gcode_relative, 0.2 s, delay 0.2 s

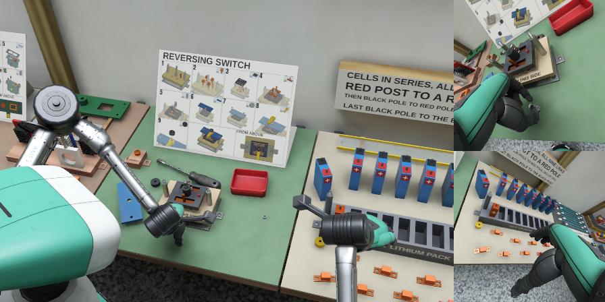R 535 -308 1069, 0 0 -100, 100 0 0, 96, tips 15 -12 123, 21 106 124, 4 106 125, -13 107 122, -28 104 102. L 409 114 882, -1 0 -100, -68 -73 1, 13, tips 15 -27 125, 15 -67 126, 7 -43 73, -9 -40 64, -21 -39 57. Base. Camera -41 -550 1926, 50 52 -69, 68 -73 -5

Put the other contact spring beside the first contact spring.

T2 G91 G1 X0.3 Y0.5 Z14.7 A0.0 B0.0 C0.0 S13.0
